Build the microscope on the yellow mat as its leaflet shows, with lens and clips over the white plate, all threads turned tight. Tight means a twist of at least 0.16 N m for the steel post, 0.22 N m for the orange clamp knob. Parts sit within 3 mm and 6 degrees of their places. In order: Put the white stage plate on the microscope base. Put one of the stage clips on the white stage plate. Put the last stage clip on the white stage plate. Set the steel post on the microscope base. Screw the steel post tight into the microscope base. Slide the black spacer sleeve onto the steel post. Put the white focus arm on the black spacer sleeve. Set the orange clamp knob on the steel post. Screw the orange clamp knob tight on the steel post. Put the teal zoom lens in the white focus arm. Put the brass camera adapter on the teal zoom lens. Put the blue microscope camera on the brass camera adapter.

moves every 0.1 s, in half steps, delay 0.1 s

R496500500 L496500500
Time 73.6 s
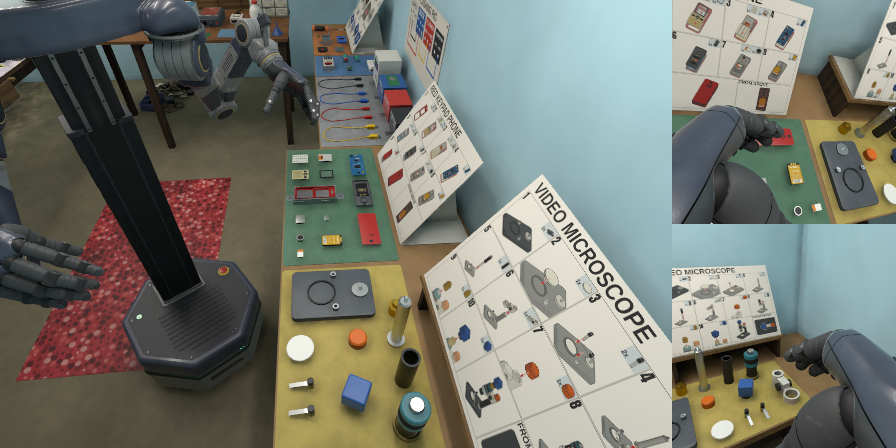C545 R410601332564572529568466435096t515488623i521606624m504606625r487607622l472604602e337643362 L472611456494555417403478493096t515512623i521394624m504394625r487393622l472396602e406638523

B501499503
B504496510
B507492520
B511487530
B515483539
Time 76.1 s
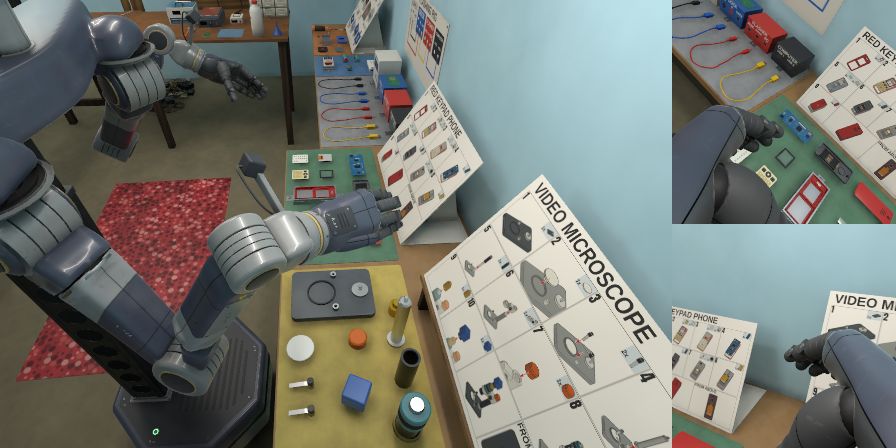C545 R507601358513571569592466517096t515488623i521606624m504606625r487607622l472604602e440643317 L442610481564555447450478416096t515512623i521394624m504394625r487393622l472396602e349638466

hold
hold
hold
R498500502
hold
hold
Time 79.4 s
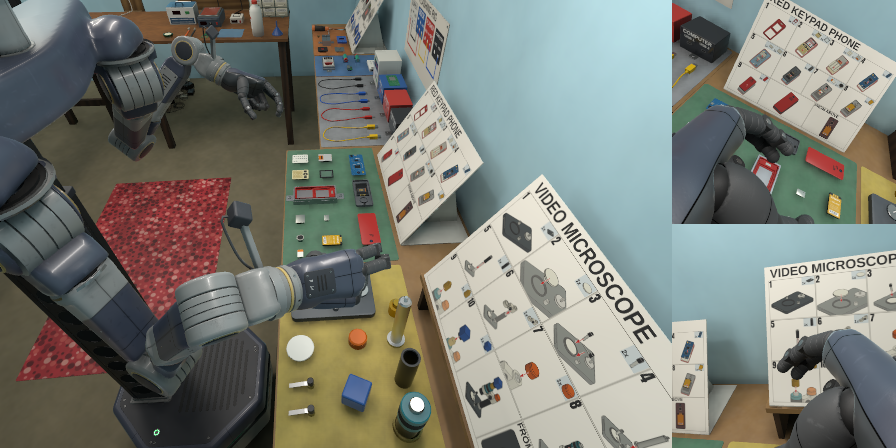C545 R503615336531558575595479477067t515507625i524588626m506590625r490540565l479539559e421653322 L460616457533554423412489454046t515484625i524424626m506422625r490460566l479461560e361641475

R481550422522538514500t500496500i500503500m500501500r500500501l500500501 L565522419506554488500t500491500i500506500m500510500
R481550422522538514500 L565522419506554488500t500498500i500505500m500505500
R481548430520534512500m500502500 L561520425504550490500t500497500m500503500
R483540440518530510500 L555516431504544490500t500499500
R487528456514522508500 L541512449504534492500t500491499i499505499m500505499r500499498l500500499
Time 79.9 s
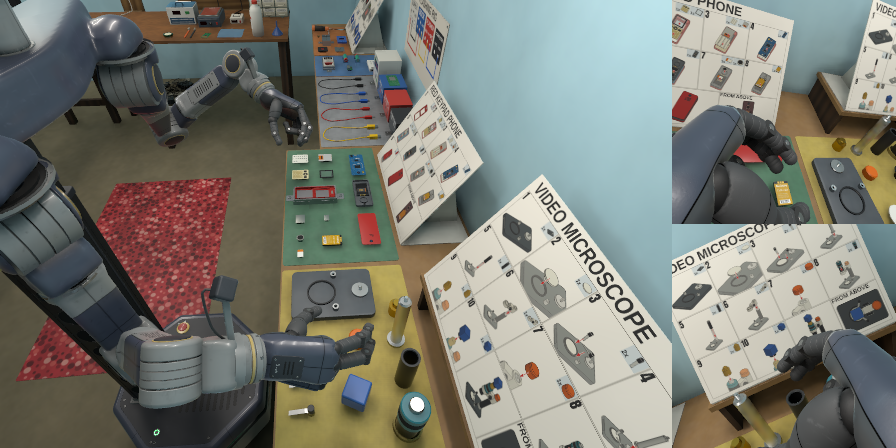C545 R500626317548549573585496447072t515503625i524590626m506590625r490540566l479539560e407657328 L475621438502556417400498496033t515478625i524431626m506430625r490460566l479461560e382637489

R490518474508514504500 L527508468502522494500t500499500i500501500m500501500r500499500l501500500
R494510488 L512504486t500499500i500499500
L500502498500502498500r500500501l500500501
R498498502500500500500
hold
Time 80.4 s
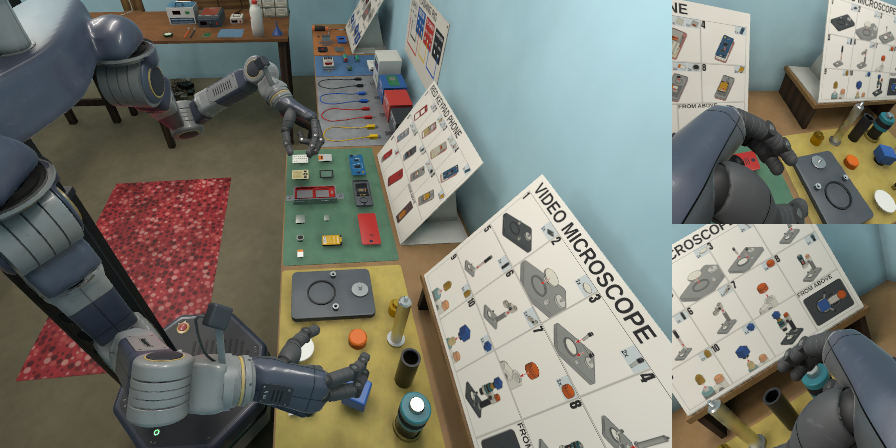C545 R499629313552547572581500441072t515503625i524590626m506590625r490540566l479539560e405657329 L479622433495558418400501507030t515476624i524431626m506431625r490460566l479461560e389636491

hold
hold
R496500504 L496500504
L496500506
R496498504
hold
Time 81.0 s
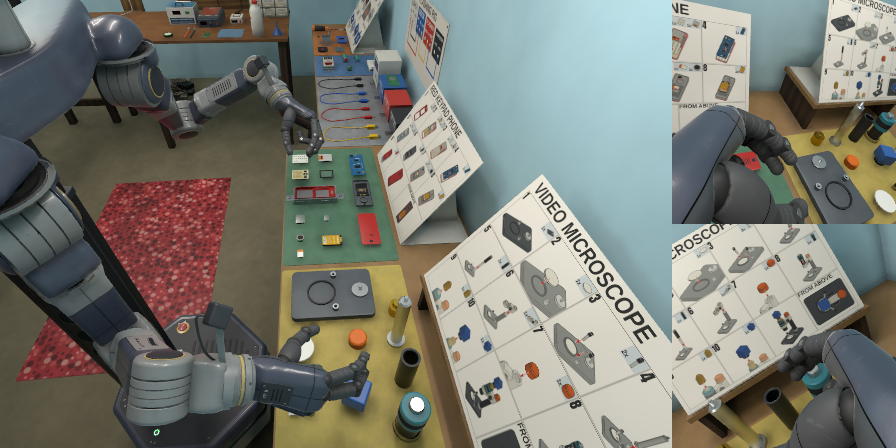C545 R499628314552547572581500442072t515503625i524590626m506590625r490540566l479539560e405657330 L479622433495557418400501507030t515476624i524431626m506431625r490460566l478461560e389636491

L496502502
hold
R496502504498496500500
R496506506494488496500
R494512508490478490500
R490522514482462484500
